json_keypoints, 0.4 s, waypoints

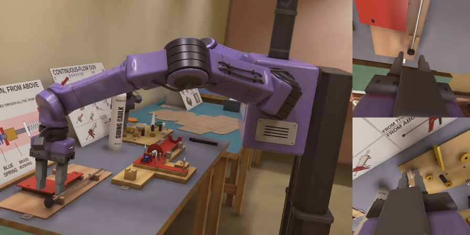R 577 -387 46, -1 0 -100, -47 -88 0, 20. L 590 354 62, 0 0 -100, -98 19 0, 41. Base. Camera 228 1367 492, 7 -98 -21, -99 -10 12
{"right": {"points": [578.1, -386.8, 166.2, 586.7, -368.9, 46.2, 567.9, -404.3, 46.3]}, "left": {"points": [589.8, 354.3, 181.8, 559.6, 359.9, 61.9, 619.9, 348.4, 61.8]}, "base": [0.0, 0.0, 0.000]}

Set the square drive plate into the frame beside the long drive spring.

{"right": {"points": [578.5, -386.0, 158.0, 587.4, -368.1, 38.0, 568.5, -403.5, 38.1]}, "left": {"points": [589.8, 354.7, 181.7, 559.5, 360.3, 61.7, 619.8, 348.8, 61.6]}}
